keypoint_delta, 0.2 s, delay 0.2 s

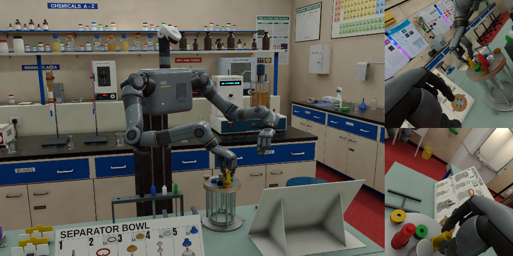R 148 484 1397, 5 100 -1, 97 -5 -25, 3, tips 18 33 123, 25 60 125, 6 45 63, -14 43 56. L 333 449 1591, -12 94 -32, 33 35 88, 19, tips 16 -22 123, 26 -71 125, 6 -44 74, -13 -41 66. Base. Camera 730, 0 20 98, 100 2 0

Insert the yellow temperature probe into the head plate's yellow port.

R501500500495500501504500498t500498500i500503500m500500500r500500500 L500500500t500500500i500500500m500500499r500500500 B500500500
